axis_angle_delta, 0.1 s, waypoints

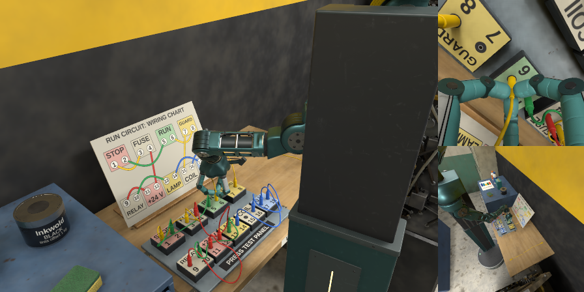R -7 431 65, 0 1 -100, -98 -19 0, 6, tips 0 -10 137, 11 6 137, -10 6 138. Base. Camera -763 -89 757, 73 48 -48, 53 -85 -4

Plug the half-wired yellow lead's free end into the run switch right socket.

position: 0.0 0.0 0.4; rotation: -0.98 0.16 0.07 0.4; gripper: 0.7; thumb: 0.0 -0.1 0.0; index: 0.0 0.0 0.0; middle: 0.0 0.0 0.0
